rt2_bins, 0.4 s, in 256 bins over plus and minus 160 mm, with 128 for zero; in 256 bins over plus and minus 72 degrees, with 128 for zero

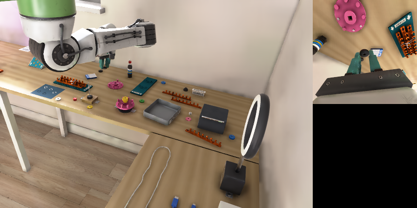R 801 379 102, 6 29 -96, -98 18 0, 27. Base. Camera 7 -635 684, 66 51 -55, 64 -76 7

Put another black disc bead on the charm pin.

0 67 93 157 128 128 154 254 128 128 128
